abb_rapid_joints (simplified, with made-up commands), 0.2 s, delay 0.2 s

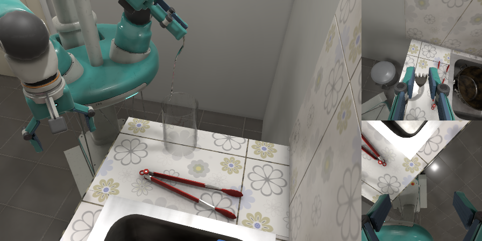R joints -9 42 51 -20 90 9, 590 -204 237, 0 0 -100, 0 -100 0, 96. L joints -41 34 67 -61 92 -81, 551 88 384, 48 53 -70, 81 -57 13, 23. Torso joints 491. Camera 1067 -202 694, -62 35 -70, 50 87 -1
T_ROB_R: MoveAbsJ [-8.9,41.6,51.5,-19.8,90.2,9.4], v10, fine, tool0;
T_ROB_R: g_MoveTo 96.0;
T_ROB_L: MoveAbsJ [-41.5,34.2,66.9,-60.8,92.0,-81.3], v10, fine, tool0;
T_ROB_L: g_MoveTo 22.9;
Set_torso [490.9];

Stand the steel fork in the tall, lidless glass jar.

T_ROB_R: MoveAbsJ [-8.9,41.5,51.5,-19.8,90.2,9.4], v10, fine, tool0;
T_ROB_L: MoveAbsJ [-42.3,31.5,75.8,-65.8,88.2,-86.5], v200, fine, tool0;
T_ROB_L: g_MoveTo 0.4;
